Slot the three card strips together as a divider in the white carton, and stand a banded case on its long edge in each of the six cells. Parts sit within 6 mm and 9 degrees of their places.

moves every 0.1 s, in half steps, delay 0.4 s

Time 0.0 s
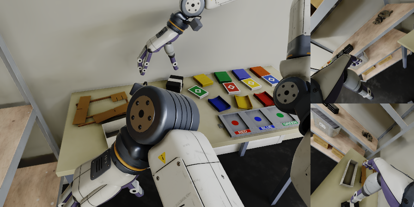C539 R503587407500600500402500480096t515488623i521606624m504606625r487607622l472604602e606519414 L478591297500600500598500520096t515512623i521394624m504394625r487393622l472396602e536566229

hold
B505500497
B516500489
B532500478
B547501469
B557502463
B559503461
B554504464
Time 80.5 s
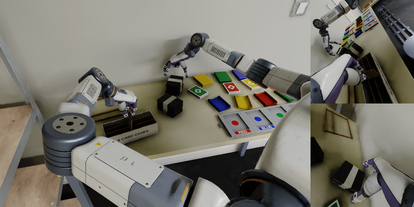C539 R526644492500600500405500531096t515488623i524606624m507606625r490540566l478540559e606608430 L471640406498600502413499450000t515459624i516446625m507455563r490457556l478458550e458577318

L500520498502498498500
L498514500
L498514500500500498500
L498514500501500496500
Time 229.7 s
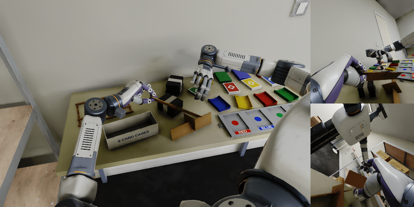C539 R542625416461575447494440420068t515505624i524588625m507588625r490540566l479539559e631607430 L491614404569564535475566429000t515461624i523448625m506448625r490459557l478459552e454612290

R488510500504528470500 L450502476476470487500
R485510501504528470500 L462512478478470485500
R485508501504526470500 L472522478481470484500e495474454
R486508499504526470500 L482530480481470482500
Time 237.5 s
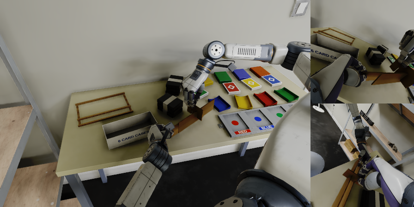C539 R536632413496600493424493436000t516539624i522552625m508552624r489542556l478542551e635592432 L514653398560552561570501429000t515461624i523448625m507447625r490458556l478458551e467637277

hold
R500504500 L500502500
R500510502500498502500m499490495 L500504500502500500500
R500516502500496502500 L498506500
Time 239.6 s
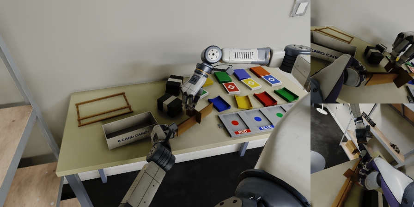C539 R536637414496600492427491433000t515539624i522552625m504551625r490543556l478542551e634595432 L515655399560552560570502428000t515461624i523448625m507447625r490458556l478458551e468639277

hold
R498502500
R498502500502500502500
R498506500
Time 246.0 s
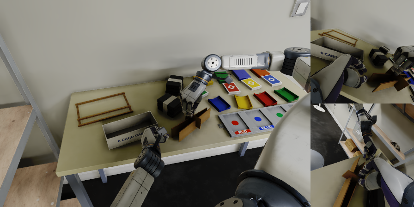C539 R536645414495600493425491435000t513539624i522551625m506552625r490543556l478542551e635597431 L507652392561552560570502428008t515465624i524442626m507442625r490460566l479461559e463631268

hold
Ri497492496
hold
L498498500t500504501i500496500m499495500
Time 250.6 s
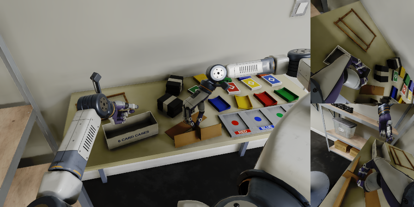C539 R538651405506594468404497474013t515532624i525559625m509560625r490542558l478541553e640598430 L476629406579538548559431458017t515469624i524437626m506437625r490460566l479461559e451604289

Rr500500502
Rr500500502l500500502
hold
R500498502t500493500i500507500m499507500
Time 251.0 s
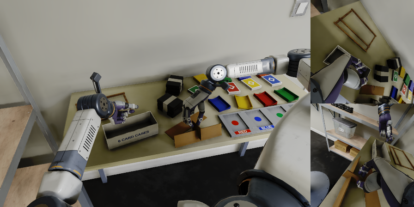C539 R538651405506594468404497474015t515532624i524561625m507562625r490541564l479539558e640598430 L476629406579538548559431458017t515469624i524437626m506437625r490460566l479461559e451604289

R499490504t500481500i500519500m499519500r500500501
R498478508t500476500i500524500m499524500
R497466514500504498500i500518500e499480504
R496462518502510498500m500508500
R498470518505520497500
R501486516509530498500
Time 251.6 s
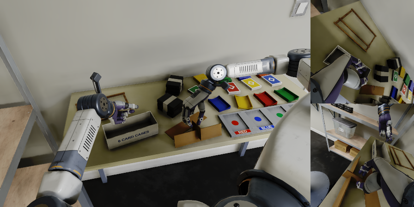C539 R538650405506594468404497474038t515521624i524574625m506574625r490540566l478539560e640597430 L476629406579538548559431458017t515469624i524437626m506437625r490460566l479461559e451604289

R503496515511536496500
R503500515511538494500
R501498515511538494500
R501500515511538496500
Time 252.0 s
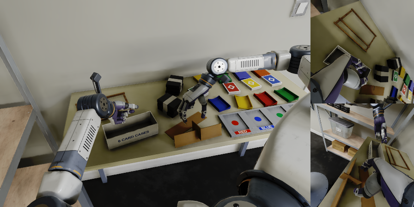C539 R538644408504595469402499482064t515507624i524587625m506587625r490540566l478539560e641593430 L476629406579538548559431458017t515469624i524437626m506437625r490460566l479461559e451604289

R501498515511538496500
R501500515511540496500
R501498515511540494500
R502500513511538494500e489490504
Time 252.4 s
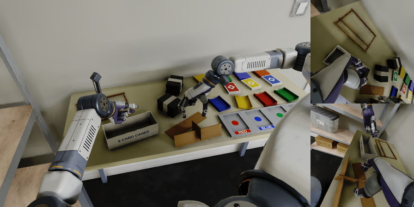C539 R538643412501597476400502507065t515507624i524587625m506587625r490540566l478539560e644591430 L476629406579538548559431458017t515469624i524437626m506437625r490460566l479461559e451604289

R501498515511540494500
R499500514511540496500
R499500514509538496500
R500500512509538496500
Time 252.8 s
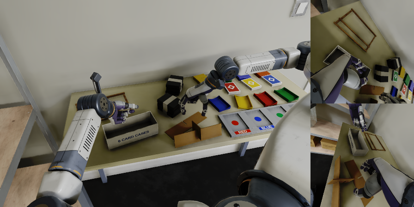C539 R539643415498599483406504533065t515507624i524587625m506587625r490540566l478539560e644590430 L476629406579538548559431458017t515469624i524437626m506437625r490460566l479461559e451604289

R501498515511538496500
R501502515511538494500
R499510514511536494500
R500524512509534496500
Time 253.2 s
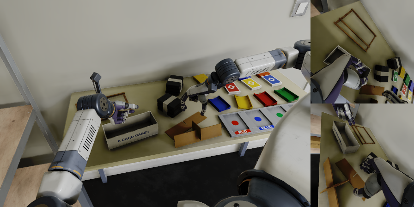C539 R538643418498599490417504556065t515507624i524587625m506587625r490540566l478539560e640590431 L476629405579538548559431458017t515469624i524437626m506437625r490460566l479461559e451604289

R500544508507522497500
R501556504
R500554500502502498500
R500542500e496514499
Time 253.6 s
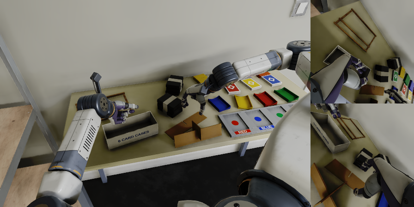C539 R539644421499600498433501574065t515507624i524587625m506587625r490540566l478539560e634592432 L476629405579538548559431458017t515469624i524437626m506437625r490460566l479461559e451604289

R500522500e498504500
Re502498500
hold
hold
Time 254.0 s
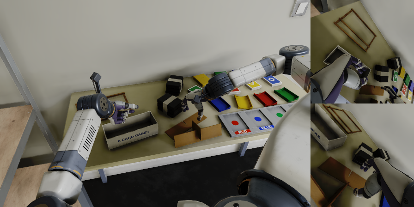C539 R539654422500600500439500579065t515507624i524587625m506587625r490540566l478539560e631597432 L476629406579538548559431458017t515469624i524437626m506437625r490460566l479461559e451604289

hold
R500508500
R498518502
R498528502
R498530502
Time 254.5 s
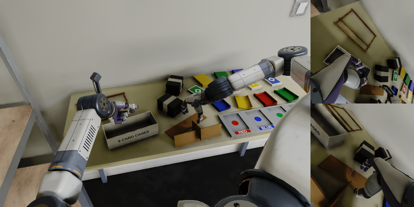C539 R539655422500600500439500579065t515507624i524587625m506587625r490540566l478539560e632596432 L476629406579538548559431458017t515469624i524437626m506437625r490460566l479461559e451603289

R500528500
R500520498
R500512500
hold
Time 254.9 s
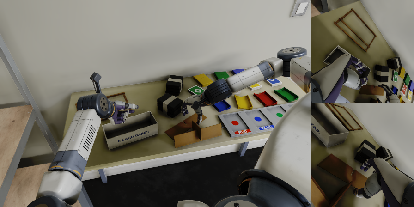C539 R538659422500600500439500579065t515507624i524587625m506587625r490540566l478539560e631598432 L476629405579538548559431458017t515469624i524437626m506437625r490460566l479461559e451603289

R500502500
hold
hold
Rt500506500i500494500m500495500
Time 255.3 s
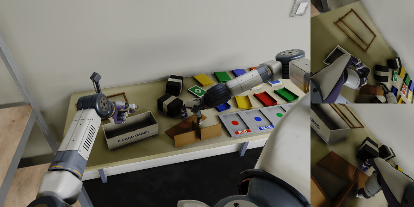C539 R538662422500600500439500579064t515507624i524587625m506586625r490540566l478539560e631600432 L476629405579538548559431458017t515469624i524437626m506437625r490460566l479461559e451603289

hold
Rt500506500i500494500
Rt500505500i500495500m500495500
Rt500505500i500495500m500495500
Ri500495500
Rt500504500i500495500m500496500
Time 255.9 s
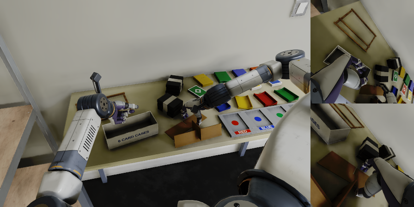C539 R539662422500600500439500579057t515510624i524582625m506582625r490540566l478539560e631600432 L476629405579538548559431458017t515469624i524437626m506437625r490460566l479461559e451603289

Rt500499500i500495500m500496500
Ri500501500m500496500
Rt500504500i500499500m500499500l501500499
Rt501509500i499498500m500499500r500500498l501500498
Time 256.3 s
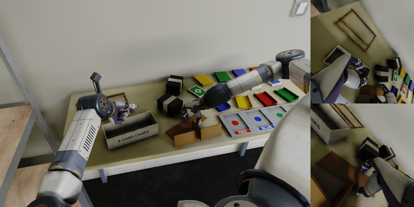C539 R538662422500600500439500579048t515514624i524576625m506577625r490540566l478539560e631600432 L476629405579538548559431458017t515469624i524437626m506437625r490460566l479461559e451603289

Rr500500497l501500497
Rt501509499i500496499m500497499
Rt500508499i500495499m500496499r500500497l500500497 L500500502
Rt500508499m500495500r500500497
Rt500509499i500496500m500495499l500500498
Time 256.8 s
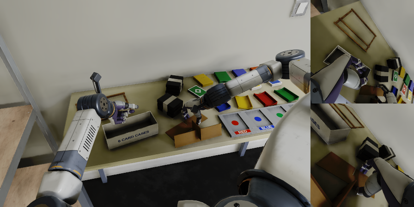C539 R538662422500600500439500579045t515515624i524575625m506575625r490540565l479539559e631600432 L476629405579538548559431458017t515469624i524437626m506437625r490460566l479461559e451603289

Rt500510499i500496500m500494499r500500497l501501498
Rl501501498
hold
Rr500501498l500501498
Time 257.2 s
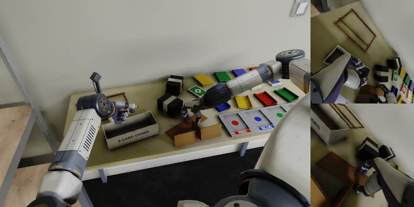C539 R538662422500600501439500579040t515519624i524572625m506574625r490540561l479539555e631600432 L476629406579538548559431458017t515469624i524437626m506437625r490460566l479461559e451603289

hold
R500504500
R500496500r500501498l500501499
R500484500
R497462505 L502500502498500500500
R494440507t501510498i499496499r499501499 L502498502
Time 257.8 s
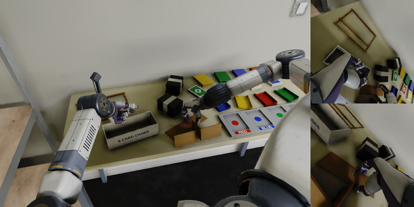C539 R538662422500600501439500579040t515519625i524572625m506574625r490541558l479541552e631600432 L476629406579538548559431458017t515469624i524437626m506437625r490460566l479461559e451603289

R492414509500500502500e501458506 L503498505498500502500
R491404506504498503500e500450508 L503498507498500502500
R478416510512494511500 L507498507496502501500
R467446514521490517500 L507498507496502501500
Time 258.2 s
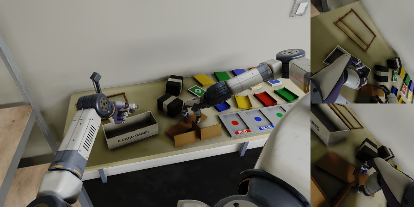C539 R538658422500600500439500579039t514519625i524572625m506575625r490542556l478542551e631597432 L476629406579538548559431458017t515469624i524437626m506437625r490460566l479461559e451603289

R458470518526488522500 L510498510
R455482520528488522500 L512500513498502502500
R456486518528488524500 L514504511498502502500
R458488518527488526500 L512504511
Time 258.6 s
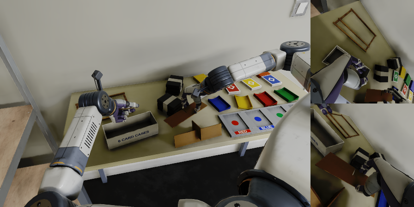C539 R535641424496600505437494578039t514519624i523572625m506575625r490542556l478542551e631591433 L477628407579540546559430459017t515469624i524437626m506437625r490460566l479461559e451603292

R460488518527488528500 L513506509498500502500
R460490516527490530500 L513506507e500494508
R460488516525490529500 L511506506
R462490517523490529500e501522496 L507504504
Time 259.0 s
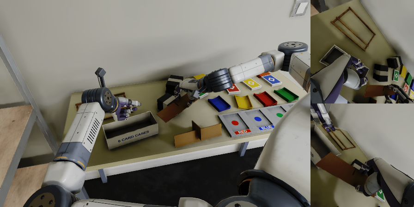C539 R526637428480596522434471569039t514519624i523572625m506575625r490542556l478542551e629594433 L480628409579541545559430460017t515469624i524437626m506437625r490460566l479461559e452602295

R466490518521490529500e501524494 L505502503
R471494514519490526500e501524494 L505502503
R478496510514492519500e501520496
R485496505510494512500
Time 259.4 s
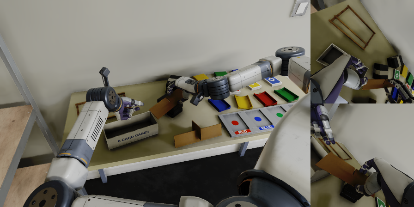C539 R518635432462585535437448558039t514519624i523572625m506575625r490542556l478542551e629598432 L482630410579542544560430460017t515469624i524437626m506437625r490460566l479461559e452602296

L500500500
hold
R500500500
hold
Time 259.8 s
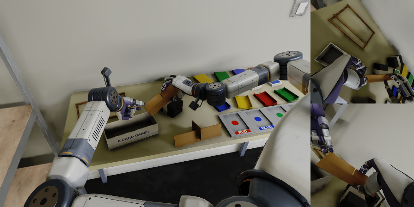C539 R512633435448574542443433547039t514519624i523572625m506575625r490542556l478542551e629602431 L483630411579542544560430460017t515469624i524437626m506437625r490460566l479461559e452602297

hold
L506506499500498498500
L511512498
L518518500501496496500
L520518504
L519514508
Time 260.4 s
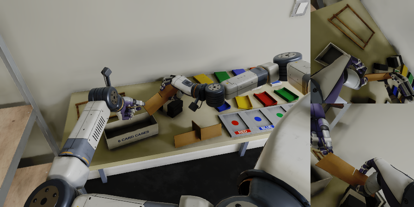C539 R511633435446573542444432546039t514519624i523572625m506575625r490542556l478542551e629602431 L483630411579542544560430460017t515469624i524437626m506437625r490460566l479461559e452602296

L516508509
hold
R500500500502500500500
hold
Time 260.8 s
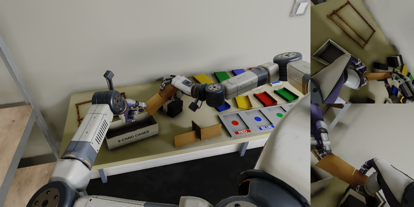C539 R511633435446573542443432546039t514519624i523572625m506575625r490542556l478542551e629602431 L486633411579540546559429461017t515469624i524437626m506437625r490460566l479461559e452604297

hold
hold
L500502500t500495500i500506500m500505500
hold
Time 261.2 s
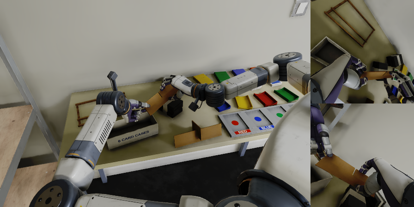C539 R511633435446573543444431546039t514519624i523572625m506575625r490542556l478542551e629602431 L488634412579540546559429461017t515469624i524437626m506437625r490460566l479461559e453604297

Li500506500m500505500
Lt500496500i500507500m500505500
Lt500496500i500506500m500505500
Lt500496500i500506499m500505500
Li499503499m500505500
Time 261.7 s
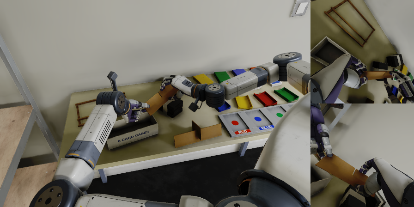C539 R511633435446572543444431546039t514519624i523572625m506575625r490542556l478542551e629602431 L488634412579540546559429461008t515465624i524442626m506441625r490460566l479461559e453604297

Lt501494498i499505498m500502498
Lt501488495i498507497m500504496r500500497l500500497
Rt501508499i500498500m500496499r500500501 Lt502482493i498509497m499506496l501500497
R500498500t501499500i500505501m500503500r500500503l500500502 L500498500t502484494r500500497
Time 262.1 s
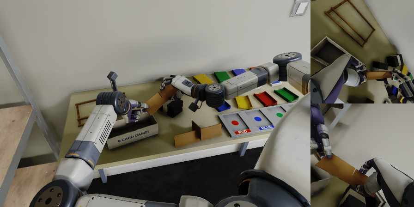C539 R511633435446572543444431546039t514519624i523572625m506575625r490542556l478542551e629602431 L488634412579540546559429461001t515463625i525447626m506447626r490460566l479461559e453604297

Rt500490500i500513500m500511500r500498508l501497505 Li497509496r500500497l501499498
Rt500486500i500516500m500513500r500499506l501497506 Lm500506497l501500498
Rt500488500r500499503l501498506 Lt502484494r500500497l500500498
R500502500r500500502 L500502502r500500497l500500498
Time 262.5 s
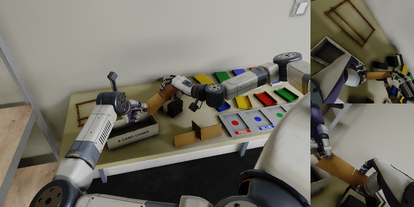C539 R511633435446572543444431546039t515519624i523572625m506575625r490542556l478542551e629602431 L488634412579540546559429461000t515461624i525448626m506447625r490460563l479461557e453604297

R504498499r500500502 L500504502
R509488494l500500501 L500506502502500500500r500499497l500499498
R522472484498500500500r500500502 L502506500504502503500
R534458474496498499500 L507506497507502507500
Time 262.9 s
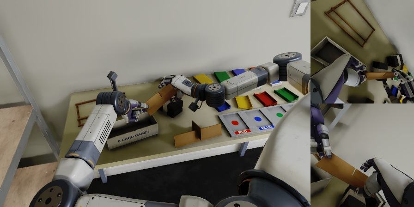C539 R511633435446572543444431546066t515507624i523588625m506587625r490541563l479539558e629602431 L488634412579540546559429461000t515461624i524449625m506448625r490460560l479460555e453604298

R539460471491492496500r500499501 L516504493510504510500r499499499l500499499
R531474476483484493500 L524504491514506513500
R524494482476478487500 L529504488517506518500
R519504487472474486500 L529506488518506520500i498508497r500498499
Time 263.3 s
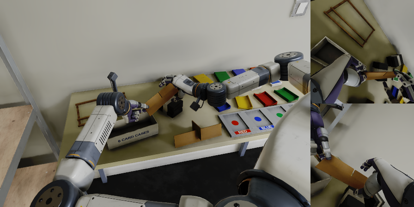C539 R514630433446573542443432546068t515505624i523588625m506588625r490541565l479539560e632600431 L488635412579541546559430460000t515461624i524449625m506448625r490459557l479459552e453605297

R516508489470474486500e540456494 L531506486520508520500
R516508489470474486500 L531506486518508520500
R514508491470474486500 L533504486518508520500
R514508491470474486500 L531504488518508520500
